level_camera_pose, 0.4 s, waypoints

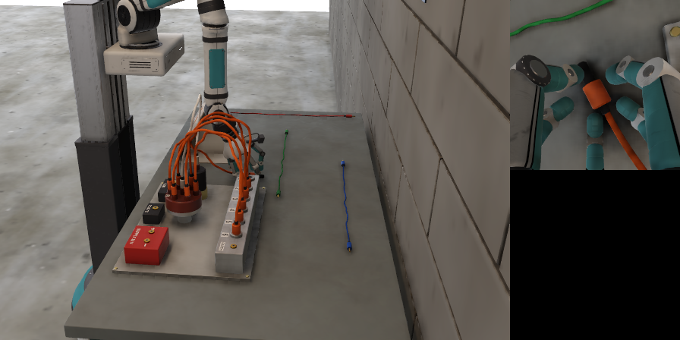R -7 813 1718, 45 89 11, -86 46 -22, 46, tips 0 -31 147, 29 -10 147, 18 25 147, -18 25 146, -29 -10 147. Base. Camera 832, 0 42 91, 100 0 0
R498703680545589511414546478046t500500500i500500500m500500500r500500500l500500500 B500500500

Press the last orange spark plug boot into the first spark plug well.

R498704680545589512414546477038t500505500i495502500m497496500r503496500l505502500
